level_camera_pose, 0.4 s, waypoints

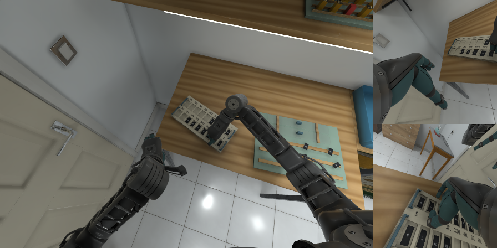R 142 723 237, 0 100 0, -70 0 -72, 26, tips 17 18 107, 17 74 108, 7 44 65, -10 42 58. L -101 577 129, 0 100 0, 27 0 -96, 96, tips 15 12 123, 21 -106 124, 4 -106 125, -13 -107 122. Base. Head -15 66. Camera 756, 0 92 40, 100 0 0
R535681309500600500430500428026t500500500i500500500m500500500r500500500 L475644282500600500527500404096t500500500i500500500m500500500r500500500 B500500500 E500500

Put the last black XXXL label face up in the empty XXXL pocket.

R551673308500600500408500461029t500499500i500503500m500499508r500499507
